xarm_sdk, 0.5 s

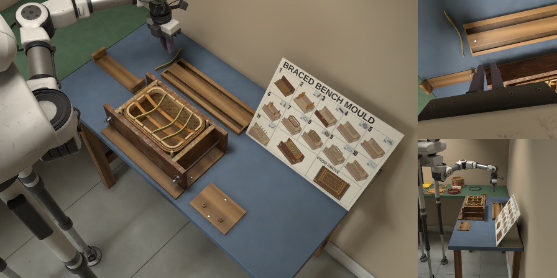R 711 264 177, 2 -11 -99, 25 -96 11, 15. Base. Camera 219 -701 1264, 30 45 -84, 82 -57 -1
arm.set_servo_cartesian([711.1, 263.9, 177.3, 173.4, 0.3, 14.3])
arm.set_gripper_position(117)
base.move(0.0, 0.0, 0.0)

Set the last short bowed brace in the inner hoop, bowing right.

arm.set_servo_cartesian([758.2, 340.7, 97.1, 170.9, -0.2, 15.6])
